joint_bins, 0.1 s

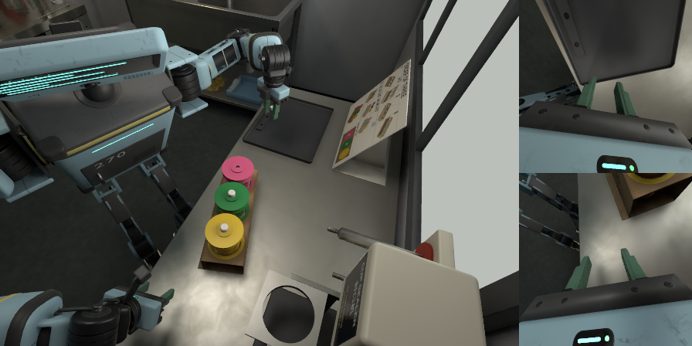R joints 128 41 -103 90 -50 74 -83, 508 -144 73, -31 49 -82, 84 54 0, 55. L joints 129 111 -77 134 -77 106 -68, 265 474 141, 0 0 -100, 100 -6 0, 34. Torso joints 332. Base. Camera 801 -117 751, -45 46 -77, 69 73 3

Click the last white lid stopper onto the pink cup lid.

128 128 128 128 128 128 128 126 115 142 130 122 125 118 108 78 129 128 128 128
